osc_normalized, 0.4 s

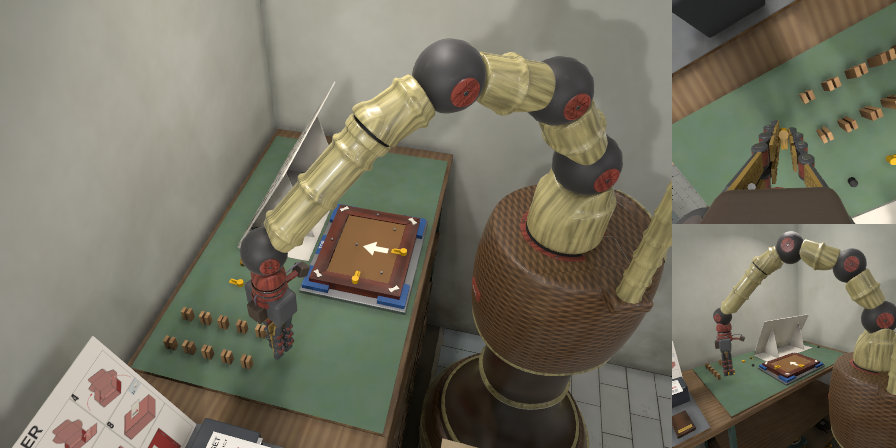R 676 181 68, 1 0 -100, 71 -71 1, 13. Base. Camera 576 845 1035, -3 -72 -69, -100 7 -3

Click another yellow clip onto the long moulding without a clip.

[-0.257, -0.507, 0.163, 0.006, 0.001, -0.482, 0.99, 0.000, 0.000, 0.000]
